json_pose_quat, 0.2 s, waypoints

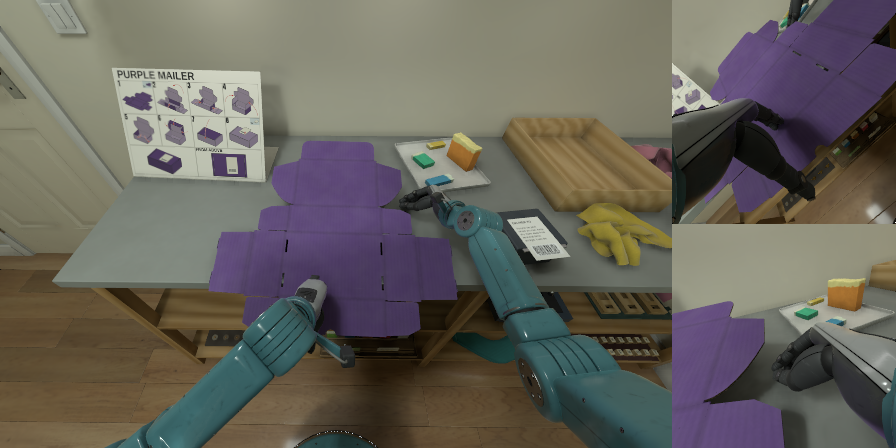R 682 -186 827, 36 71 -60, 90 -44 0, 0, tips 14 42 123, 22 51 125, 4 51 125. L 374 40 811, 1 0 -100, -99 12 -1, 96, tips 15 12 123, 21 -106 124, 4 -106 126. Base. Head 0 49. Camera 151 0 1347, 66 0 -75, 0 -100 0
{"right": {"position": [0.682, -0.186, 0.827], "rotation": [0.233, -0.761, -0.473, -0.379], "gripper": 0.000, "thumb": [0.014, 0.042, 0.123], "index": [0.022, 0.051, 0.125], "middle": [0.004, 0.051, 0.125]}, "left": {"position": [0.374, 0.040, 0.811], "rotation": [0.004, -0.662, 0.749, -0.005], "gripper": 0.096, "thumb": [0.015, 0.012, 0.123], "index": [0.021, -0.106, 0.124], "middle": [0.004, -0.106, 0.126]}, "base": [0.000, 0.000, 0.000], "head": [0.000, 0.849]}

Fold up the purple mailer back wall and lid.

{"right": {"position": [0.686, -0.166, 0.823], "rotation": [0.258, -0.739, -0.455, -0.424], "thumb": [0.015, 0.044, 0.122], "index": [0.022, 0.049, 0.125]}, "left": {"position": [0.373, 0.041, 0.808], "rotation": [-0.001, -0.662, 0.749, 0.001], "middle": [0.004, -0.108, 0.126]}}
